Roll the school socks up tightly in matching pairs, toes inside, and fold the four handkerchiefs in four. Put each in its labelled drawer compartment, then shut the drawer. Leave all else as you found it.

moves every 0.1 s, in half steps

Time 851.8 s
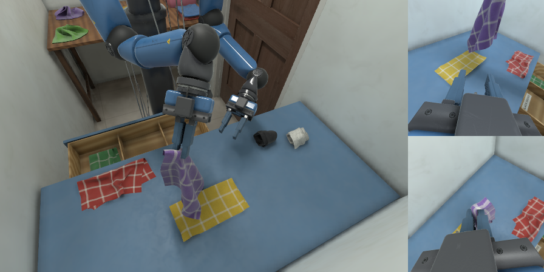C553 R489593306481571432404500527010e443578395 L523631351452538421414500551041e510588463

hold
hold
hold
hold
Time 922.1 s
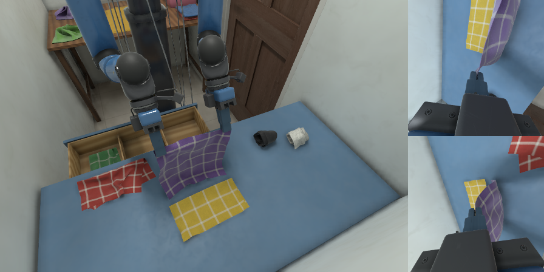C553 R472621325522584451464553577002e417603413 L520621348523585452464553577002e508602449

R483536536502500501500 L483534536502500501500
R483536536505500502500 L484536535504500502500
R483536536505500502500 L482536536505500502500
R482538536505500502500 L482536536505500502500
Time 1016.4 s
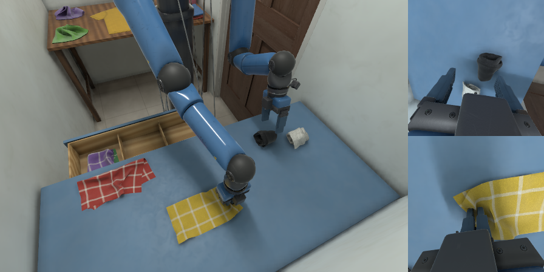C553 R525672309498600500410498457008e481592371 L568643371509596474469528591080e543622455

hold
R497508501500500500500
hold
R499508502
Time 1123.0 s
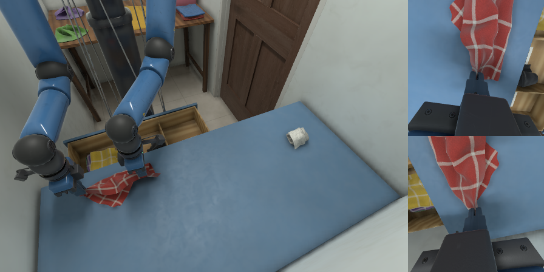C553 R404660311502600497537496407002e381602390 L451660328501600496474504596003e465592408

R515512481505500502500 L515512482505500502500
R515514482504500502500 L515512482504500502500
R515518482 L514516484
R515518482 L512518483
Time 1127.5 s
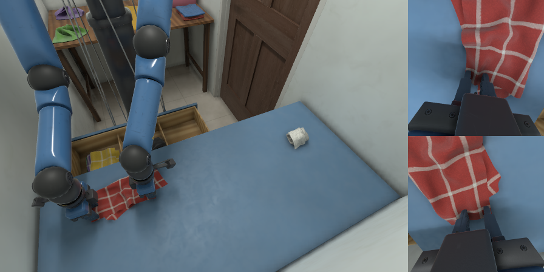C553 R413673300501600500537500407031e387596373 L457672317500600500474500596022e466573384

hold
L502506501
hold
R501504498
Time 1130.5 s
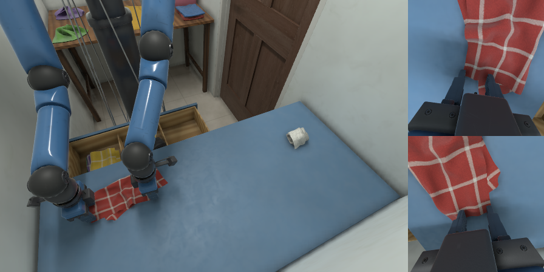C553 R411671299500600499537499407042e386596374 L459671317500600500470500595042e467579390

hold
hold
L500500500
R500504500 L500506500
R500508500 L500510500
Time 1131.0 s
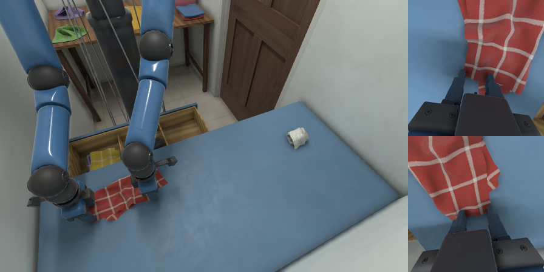C553 R411671299500600499537499407042e386596374 L459671317500600500470501596042e467578389

R500508500 L500512500
R500506500 L500510500
L499510502
R500502500
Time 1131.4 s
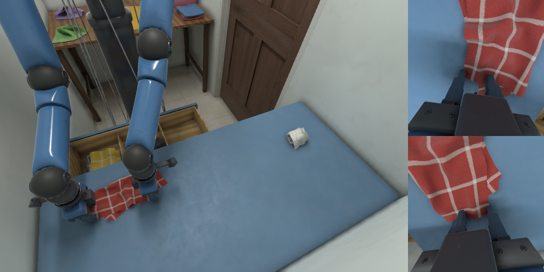C553 R411672299500600499537499407042e386596373 L459673317500600500470500596042e467575387

R500504500 L501508503
R500506500 L501506503
R500506500
hold
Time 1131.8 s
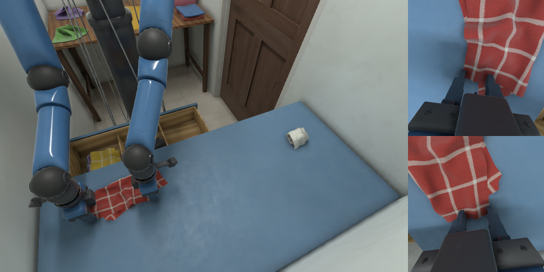C553 R411672299500600500537499407042e386596373 L459672317500600500470500596042e467576387

hold
R498506499500500500490 L500506500500500500491
R498506499500500500490
R500506500499500502490 L499508502500500500490
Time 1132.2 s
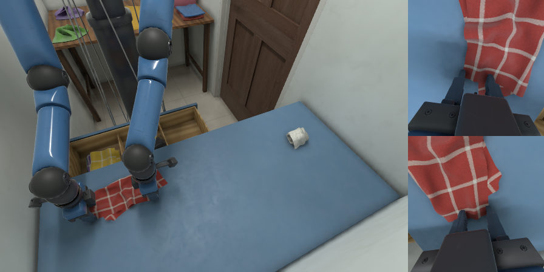C553 R411672299500600500537500407033e387596373 L459673317500600500470500596042e467575387

R500506500499500502495
R501508498498500499504 L502506501499500497490
L503506499499500497504
R501506498 L501506498500500500500
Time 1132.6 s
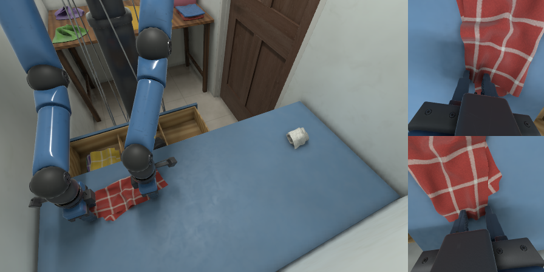C553 R411672299500600499537499407036e387596373 L459672317500600500471500596027e466576387

hold
hold
L501506503
hold
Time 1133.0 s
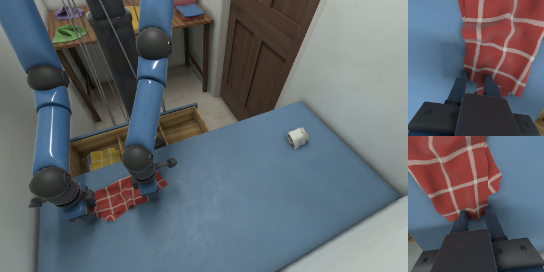C553 R411672299500600499537500407036e387596373 L459672317500600500471500596036e466575386

L501508503
hold
hold
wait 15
L501510503
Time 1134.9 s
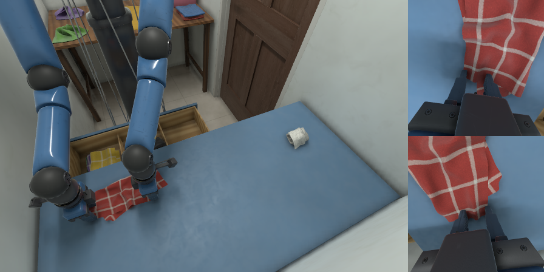C553 R411672299500600499537499407036e387596373 L459673317500600500471500596036e466575386

hold
L501508503
R500508500
hold
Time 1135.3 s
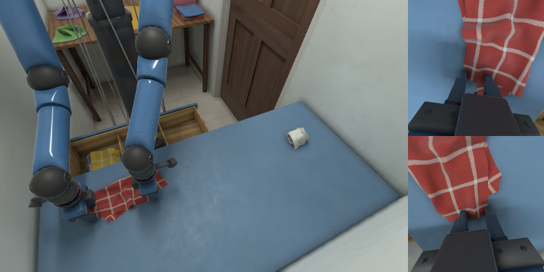C553 R411672299500600499537499407036e387596373 L459673317500600500471500596036e466574386

R499506502500500500490 L500508504500500500490
R498506504500500500490 L499508508500500500490
R498506505500500500490 L500508511500500500490
R496508509 L500508511
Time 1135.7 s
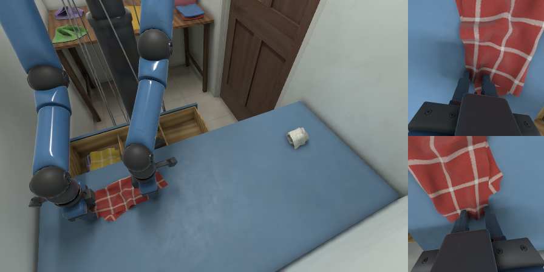C553 R411672300500600500538500407027e386596374 L459673318500600500471500596026e467577388

R496508509500500500490 L498508510499500497496
R497506507 L498508510
R498508505
L499510506
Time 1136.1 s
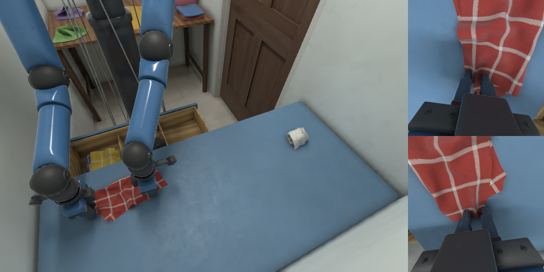C553 R410672301500600499538499407023e386597375 L458672319501600499471501596022e466579390

hold
hold
R498506504500500500497 L499502506502500501500
R498504504 L501496507
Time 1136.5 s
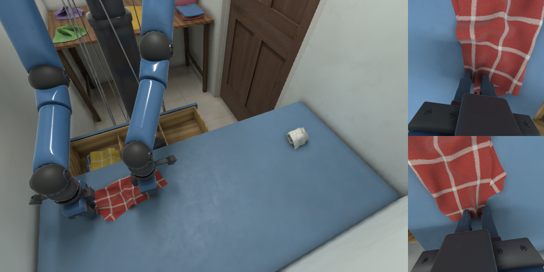C553 R410672301500600499537499407023e386597375 L458672319500600500471500596022e467580391

L501496503
R499504502500500500508 L500498500
hold
hold
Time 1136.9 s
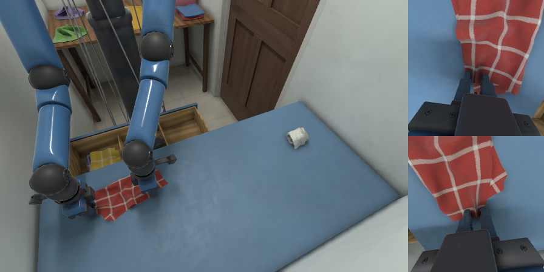C553 R410672301500600499537499407021e386597376 L458672319500600500471500596022e467581392

R499504502499500502490 L500500500500500500492
R499504502499500502490
R499504502500500500490
R499504502500500500490
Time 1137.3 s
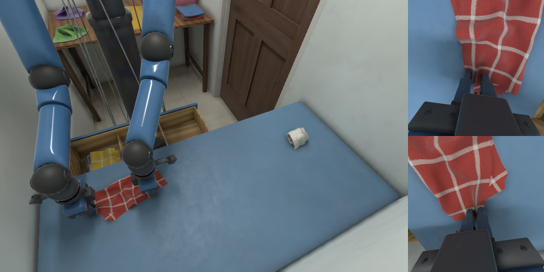C553 R410672301500600499537499407011e386597376 L458672319500600500471500596016e467581392

R500504500500500500504
hold
hold
hold
hold
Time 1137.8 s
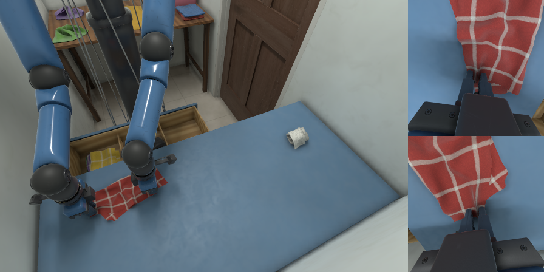C553 R410672301500600499538499407014e386597376 L458672319500600500471500596014e467581392

hold
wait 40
R499504502500500500493 L500500500500500500493
R498504504500500500493 L499500502500500500493
R498504505500500500493 L498500504500500500493
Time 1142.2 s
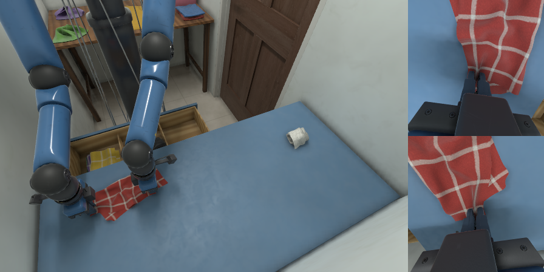C553 R410672301500600499538499407005e386597376 L458672320500600500471500596005e467581393

R498504505 L498500505
R498504505500500500495 L498500505500500500495
hold
hold
hold
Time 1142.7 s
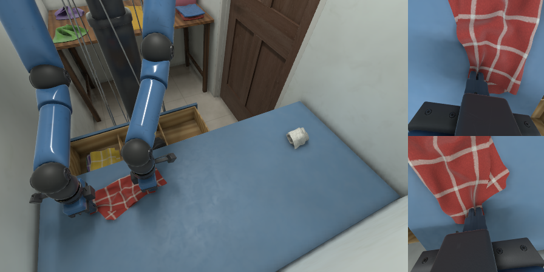C553 R410672302500600499538499407002e385597377 L458672321500600500471500596003e467583394

R498500504 L499496502498500499500
R498494504498500499500 L499492502496498498500
R498486504495500498500 L501488503495496498500
R501478503493500497500 L502482501491496496500
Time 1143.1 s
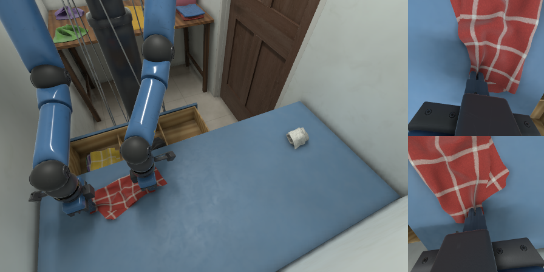C553 R410672302501600498538498407002e385598379 L458671321501600498470502595003e467585398

R501476503491502496500 L502478501488496497500
R501474503491502496500 L503476503490496498500
R502474505 L502476505495498498500
R502474505498500499500 L502476505
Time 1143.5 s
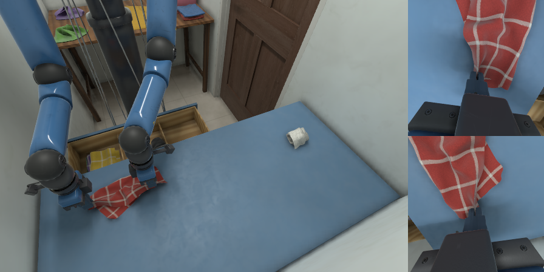C553 R410665303504600492537491407002e383600384 L458665322504599490467510594003e467590405

R502474505 L502474505
R502474505 L504474506
R502476505 L504478506
R502480505 L504478506
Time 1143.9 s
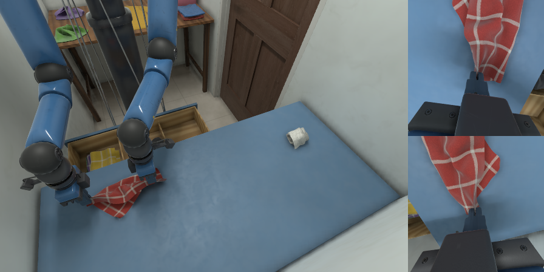C553 R411660304504600491537490407002e383600385 L459660323504599490467510594003e467592407

R503484503 L505482504
R502488501 L503488503
R500494500
R500498500
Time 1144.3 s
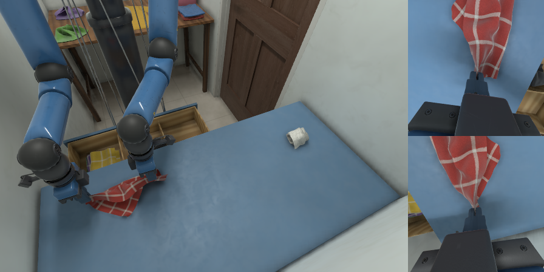C553 R411657305504600491537491407002e383601385 L460657324504599490467510594003e468592408

hold
hold
R505494504500504500500 L504500502
R507488510502506501500 L507502503502498501500
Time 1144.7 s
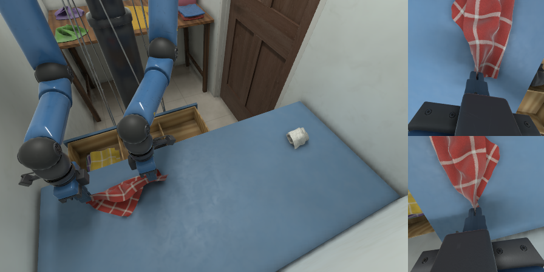C553 R412656305503600491535491407002e383601386 L460657324504600491467510594003e468592408

R511484514504508502500 L511504505505496502500
R514484517505510502500 L514506504505496502500
R514484522507512503500 L515508505505496502500
R515484524508514501500 L515508505506494505500
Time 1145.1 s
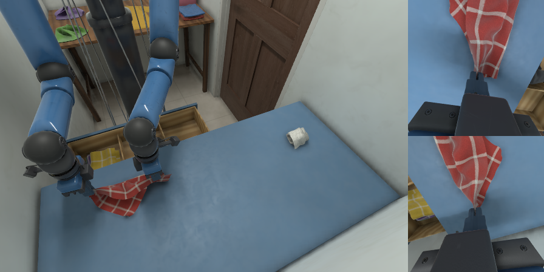C553 R414653309501600495528495404002e384601386 L463658325502600495464506593003e469592407

R514488526508516501500 L514510504506494505500
R512494527505514502500 L514510504507494503500
R511500529504508502500 L514512502
R509506528 L514514502
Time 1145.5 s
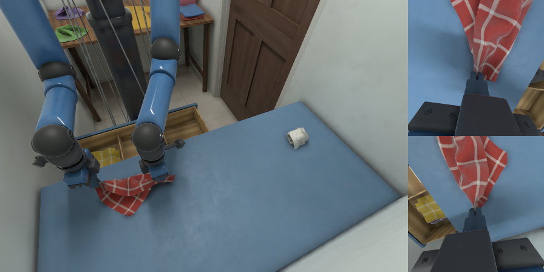C553 R417652316499600499519500402002e384601388 L467662325500600500460500592003e471590404

R507510529 L514514502
R506512531 L513514501
R505514533 L512514499
R506516531 L512514499
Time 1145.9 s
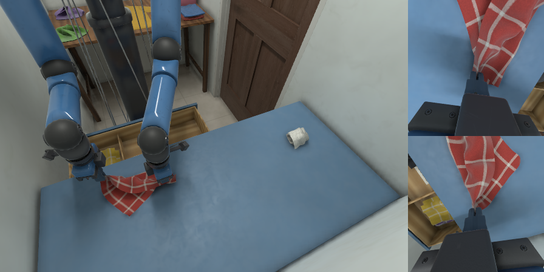C553 R419655323499600499519500402002e383602393 L469665325500600500461500592003e472590404

R506518527 L509514500
R505518524 L506514501
R505520524 L504514500
R505522524 L504514500
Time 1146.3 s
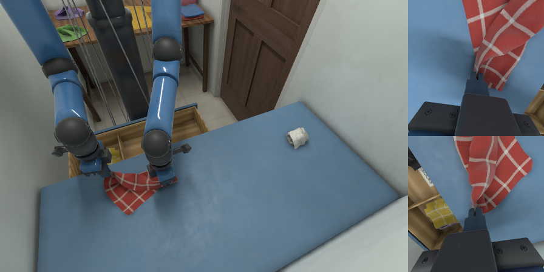C553 R420660328500600500519500402002e381603397 L471668325500600499461500592003e472589403

R502522521 L504512500
R502520516 L502510501
R501516512 L500508500
R500512509 L500506500
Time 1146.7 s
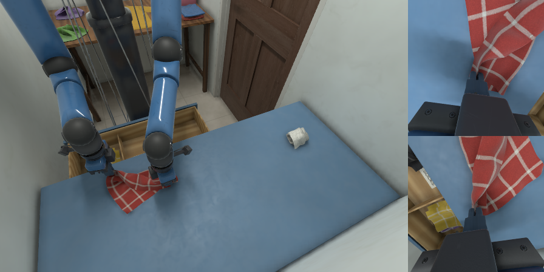C553 R420664331500600500519500402002e380603400 L471670325500600500461500592003e473589402

R502506505
hold
R500500500
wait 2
L500504500
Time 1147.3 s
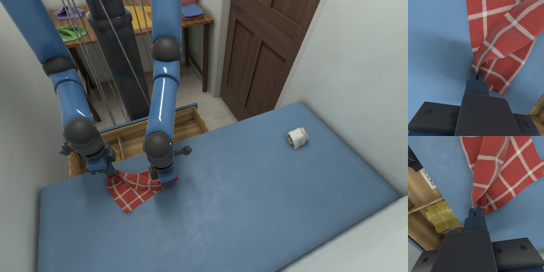C553 R420664332500600500519500402002e380603401 L471671325500600499461500592003e473589402

L500506500
L500506500
L500504500
hold
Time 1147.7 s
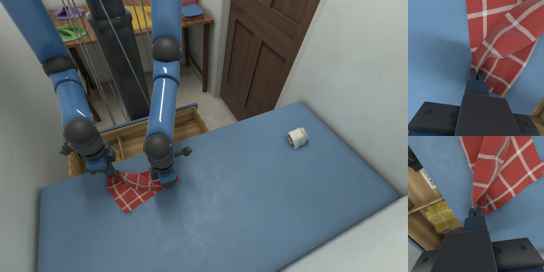C553 R420664332500600500519500402002e380603401 L471672325500600499461500592003e473588401

L499502502
hold
L500504500500500500510
hold
hold
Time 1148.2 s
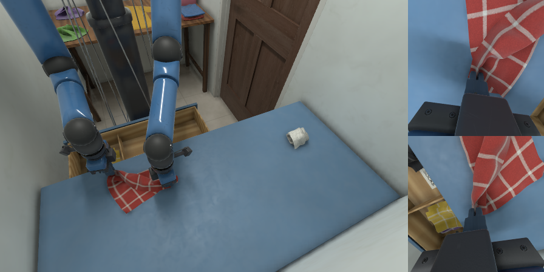C553 R420664332500600500519500402002e380603401 L471672325500600499461500592003e473588401

hold
hold
L499498502
L499498502500500500507
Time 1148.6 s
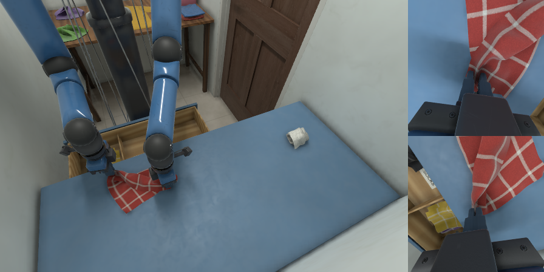C553 R420664332500600500519500402002e380603401 L471672325500600499461500592019e473588401

L501500498
L503502493500500500507
L503504493
L502504496500500500507
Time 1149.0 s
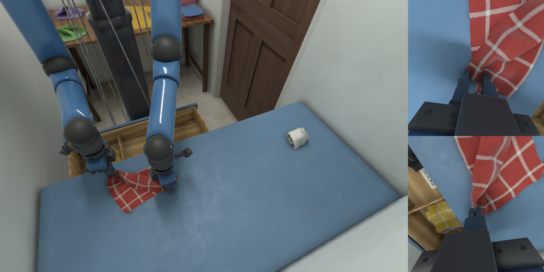C553 R420664332500600500519500402002e380603401 L472672324500600500461500592033e473587400

L502504496
L503506497500500500508
L503506497
L503504499
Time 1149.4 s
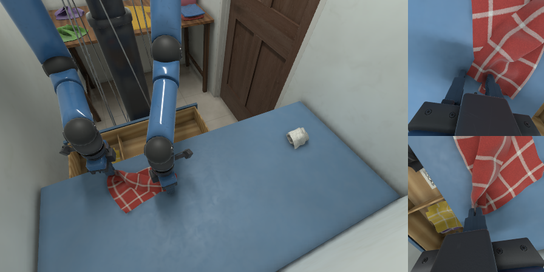C553 R420664332500600500519500402002e380603401 L472672323500600500461500592042e473586398

L502506496
L502506495
hold
hold
hold
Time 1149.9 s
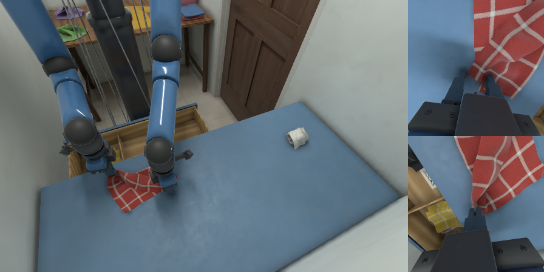C553 R420664332500600500519500402002e380603401 L472672322500600500461500592042e473585397

L501498498
L503494497
L503488497
L503482499
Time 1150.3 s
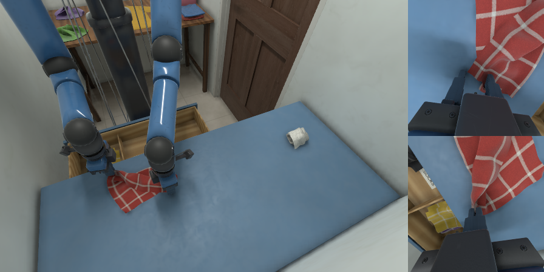C553 R420664332500600500519500402002e380603400 L473670322500600500461500592042e473586398

L501476498
L501474498
L502474496
L503476497
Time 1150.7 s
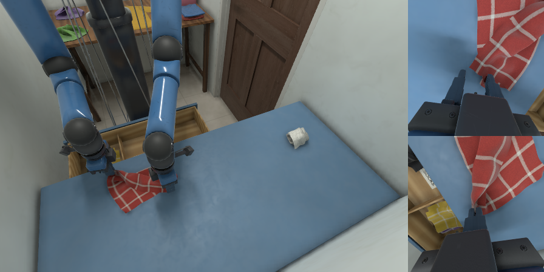C553 R420664332500600500519500402002e380603400 L473665321500600499461500592042e473587399

L505474498
L505474498
L504476500
L504480502
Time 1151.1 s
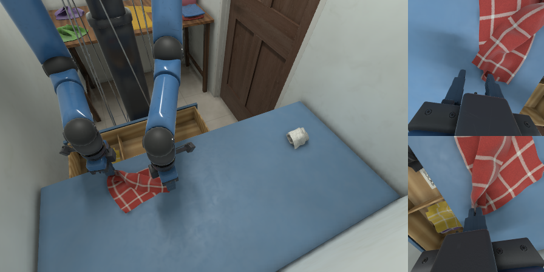C553 R420664332500600500519500402002e380603400 L474660321500600499461500592042e474587400

L504484502
L503488499
hold
hold
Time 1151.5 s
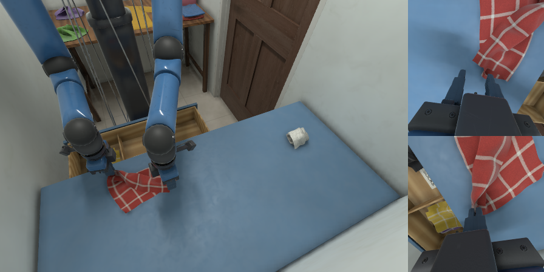C553 R420664332500600500519500402002e380603401 L475658321500600500461500592042e474588400

hold
R503490497497500501500 L505496502498500504500
R505480494494500504500 L509490504495500506497
R509468491493500506500 L515486505493502510500
